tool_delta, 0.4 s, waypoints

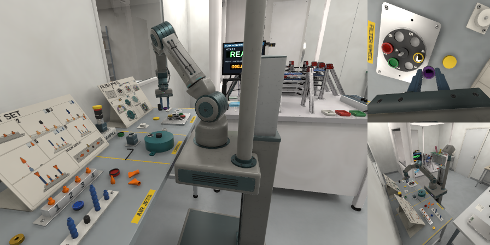R -142 336 1197, 0 100 1, -99 0 -17, 29. Base. Camera 420, -2 35 93, 100 5 0

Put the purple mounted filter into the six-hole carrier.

R565468509501501500496 B500500500
